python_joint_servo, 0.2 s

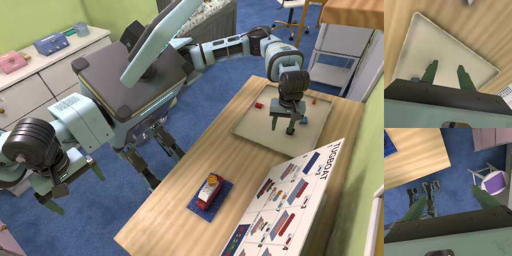R joints 48 101 25 131 125 -109 48, 301 -379 224, 0 0 -100, 0 -100 0, 110. L joints 139 46 -101 93 -80 88 -18, 565 266 83, 0 -2 -100, -90 -44 0, 47. Torso joints 283. Base. Camera 743 -357 718, -52 47 -71, 75 66 -11
right.servo_j([0.833, 1.770, 0.429, 2.290, 2.181, -1.901, 0.846])
right.gripper.move(0.110)
left.servo_j([2.427, 0.800, -1.757, 1.624, -1.389, 1.544, -0.313])
left.gripper.move(0.047)
torso.move(0.283)
base.move(0.000, 0.000, 0.000)

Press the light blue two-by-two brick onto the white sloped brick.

right.servo_j([0.832, 1.771, 0.429, 2.290, 2.180, -1.901, 0.846])
left.servo_j([2.424, 0.874, -1.795, 1.551, -1.403, 1.530, -0.438])
